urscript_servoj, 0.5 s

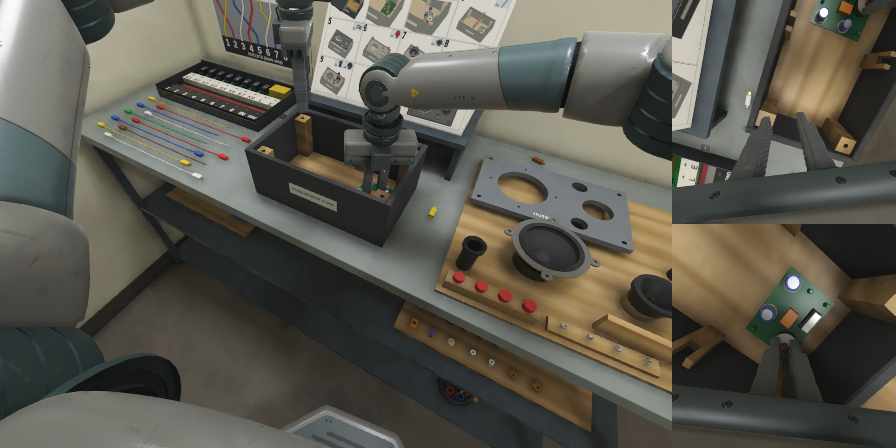R joints 102 -1 -108 82 -76 74 59, 590 112 849, 0 0 -100, 34 -94 0, 13. L joints 112 37 -111 73 109 -88 -40, 714 320 980, 0 0 -100, -95 -31 0, 35. Torso joints 602. Base. Camera 128 28 1323, 60 22 -77, 34 -94 0
servoj([1.7716, -0.0111, -1.8787, 1.4302, -1.3217, 1.2989, 1.0252]) # right
rq_move(229) # right
servoj([1.9593, 0.6461, -1.9445, 1.2768, 1.8983, -1.5360, -0.6919]) # left
rq_move(185) # left
set_torso([0.602])
set_base([0.000, 0.000, 0.0000])

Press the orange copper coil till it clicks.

servoj([1.7455, -0.0201, -1.9021, 1.4142, -1.3360, 1.2751, 1.0189]) # right
servoj([1.9529, 0.6394, -1.9445, 1.2580, 1.9002, -1.5379, -0.7035]) # left
set_torso([0.601])
set_base([0.000, 0.000, -0.0001])
